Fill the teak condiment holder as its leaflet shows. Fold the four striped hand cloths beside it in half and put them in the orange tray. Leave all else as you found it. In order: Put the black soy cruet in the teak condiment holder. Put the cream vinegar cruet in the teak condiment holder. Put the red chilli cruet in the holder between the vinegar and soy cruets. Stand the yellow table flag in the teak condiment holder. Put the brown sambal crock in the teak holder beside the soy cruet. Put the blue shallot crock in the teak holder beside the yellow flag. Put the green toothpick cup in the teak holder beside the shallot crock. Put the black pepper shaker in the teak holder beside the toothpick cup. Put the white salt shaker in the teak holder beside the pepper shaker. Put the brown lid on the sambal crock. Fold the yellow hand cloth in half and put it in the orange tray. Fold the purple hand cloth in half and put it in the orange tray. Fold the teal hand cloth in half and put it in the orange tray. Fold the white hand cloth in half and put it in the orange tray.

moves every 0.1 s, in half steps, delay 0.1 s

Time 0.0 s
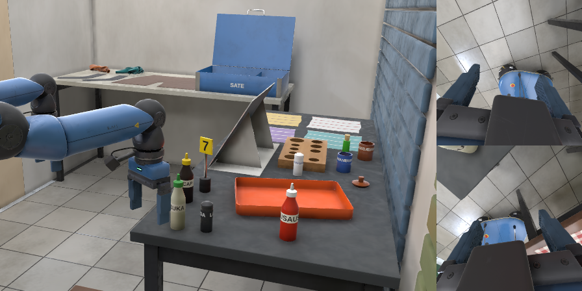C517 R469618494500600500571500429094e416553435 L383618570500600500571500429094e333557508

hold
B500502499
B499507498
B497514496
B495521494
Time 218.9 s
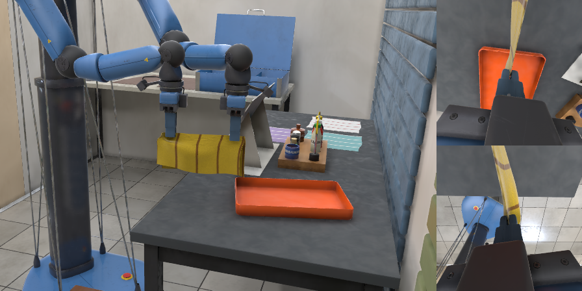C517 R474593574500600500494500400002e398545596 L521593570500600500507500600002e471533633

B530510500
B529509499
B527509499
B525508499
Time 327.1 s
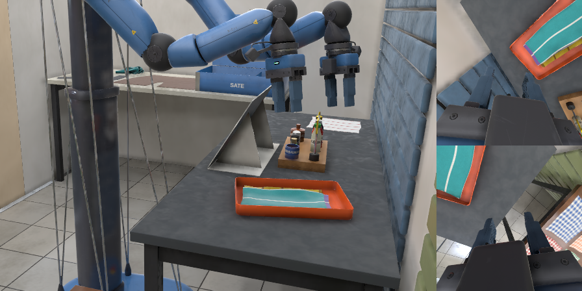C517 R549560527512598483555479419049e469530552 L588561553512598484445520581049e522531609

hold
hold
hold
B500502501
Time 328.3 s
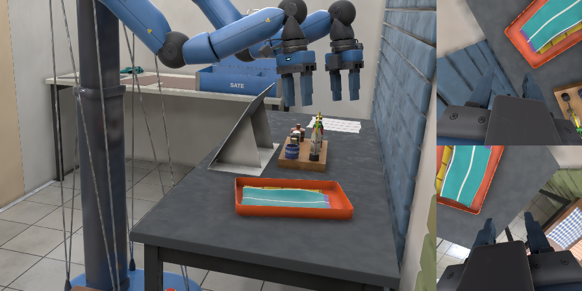C517 R559560544513598483559479422049e476530564 L596560571513598484441520578049e527530623

B493533516
B492535518
B491538520
B490541522
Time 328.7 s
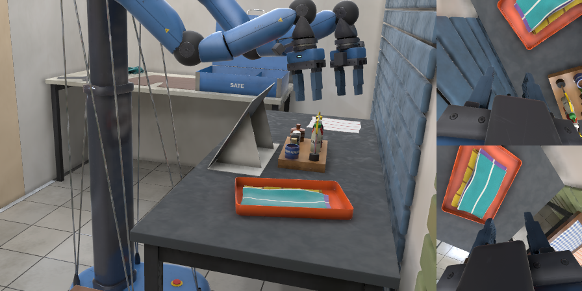C517 R569560565514598484563479425049e485530580 L605560594513598485437520575049e533530642

B490544522
B490545523
B489547524
B488549526
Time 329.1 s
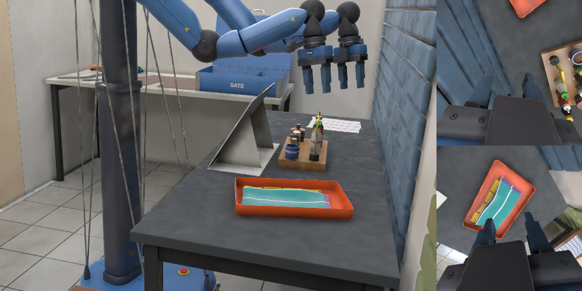C517 R581560594515598485568479430049e496530602 L615560626514598486432520570049e540530667

B488551527
B488552527
B487554527
B487555528
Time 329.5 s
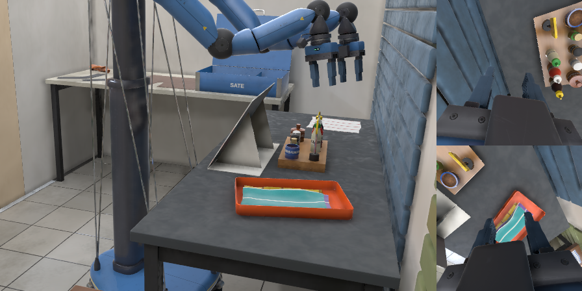C517 R593560629516598486574479436049e507530630 L623560663515598487426520564049e545530698

B487555529
B487555529
B487555528
B487555528
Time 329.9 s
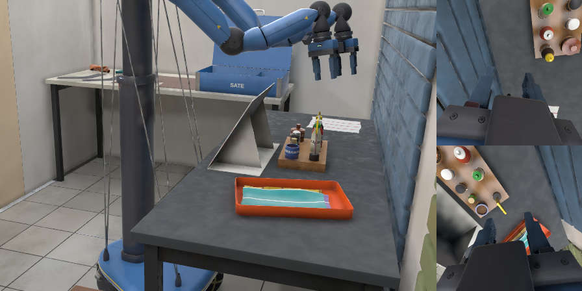C517 R602560667517598487579479443049e516530660 L629560704517598488421520558049e548530732

B487555529
B487554528
B487554527
B487553527
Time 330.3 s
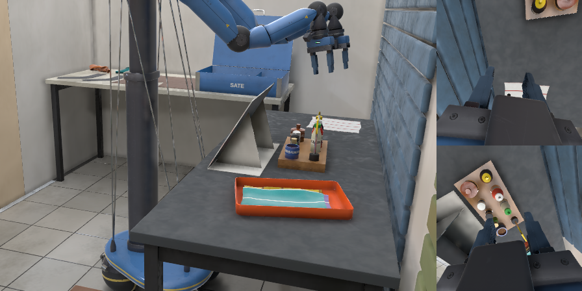C517 R607560706518598489584479450049e523530691 L631560745518598490416520550049e548530765

B488552527
B488550526
B489548525
B489546524
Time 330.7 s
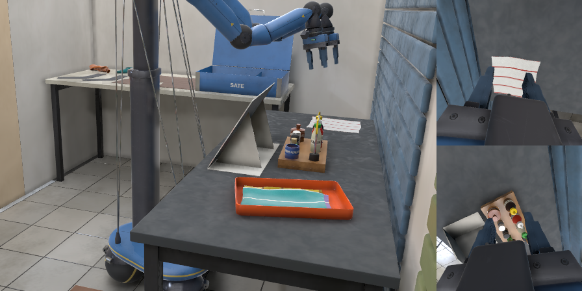C517 R609560742519598490588479457049e526530721 L630560784518598491412520543049e545530797

B490544523
B490542522
B491539520
B492536519
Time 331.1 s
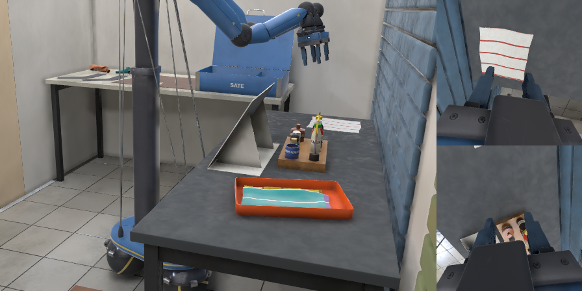C517 R608560773520598492591479463049e527530747 L626560816519598492409520537049e541530824

B492534517
B493531516
B494528514
B495524513
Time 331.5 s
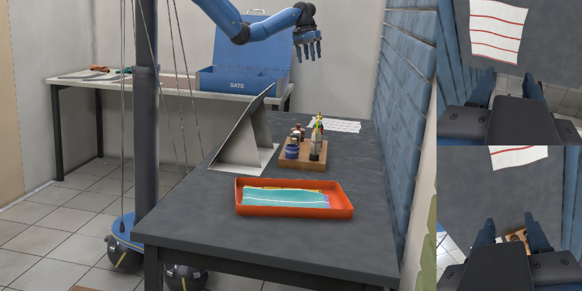C517 R606560797520598493592479468049e526530767 L622560840519598493408520532049e536530844

B495521511
B496518509
B497514507
B498510506
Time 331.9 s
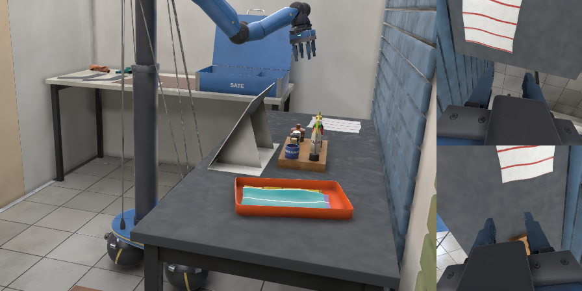C517 R605560811520598493593479471049e526530779 L619560854520598494407520529049e532530857

B498507504
hold
hold
hold
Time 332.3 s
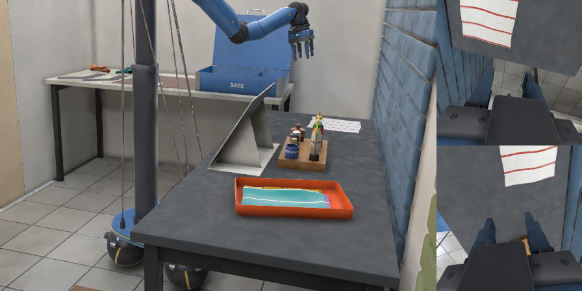C517 R604560815520598494594479472049e525530784 L618560859520598494406520528049e531530862

hold
L500500500
hold
hold
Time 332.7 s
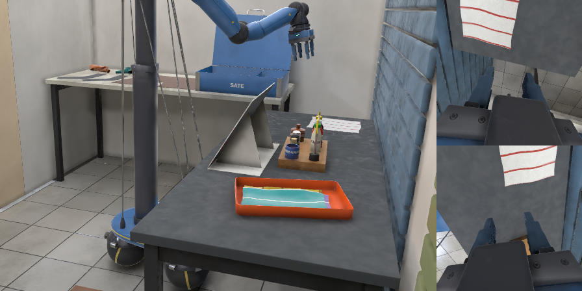C517 R604560814520598494594479472049e525530783 L618560858520598494406520528049e531530861

hold
hold
hold
hold
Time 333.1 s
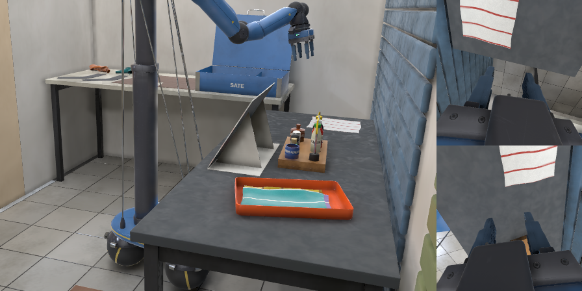C517 R604560814520598494594479472049e525530783 L618560858520598494406520528049e531530861

B503499500
B508499499
B514498499
B518497499
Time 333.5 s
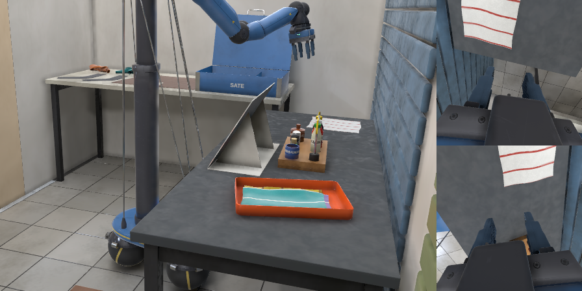C517 R605559814521598494593478472049e526530783 L619560858520598494406521529049e533530861

B522496498
B525496497
B527496498
B527496498
